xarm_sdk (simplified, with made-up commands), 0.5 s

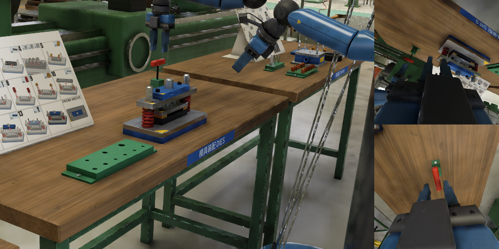R 621 -318 178, 0 0 -100, 86 -50 0, 36. L 367 -4 197, 50 -37 -78, 33 92 -23, 22. Base. Camera 573 1669 529, -3 -95 -30, -100 1 7
right.set_servo_cartesian([621.2, -318.1, 177.6, -179.9, 0.1, 59.8])
right.set_gripper_position(323)
left.set_servo_cartesian([366.8, -4.3, 196.5, -163.9, 35.5, 169.5])
left.set_gripper_position(200)
base.move(0.0, 0.0, 0.0)

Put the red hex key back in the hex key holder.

right.set_servo_cartesian([621.5, -318.8, 178.7, -179.7, 0.1, 59.8])
left.set_servo_cartesian([367.0, -4.5, 196.6, -163.9, 35.5, 169.5])
base.move(-0.1, -0.1, 0.0)
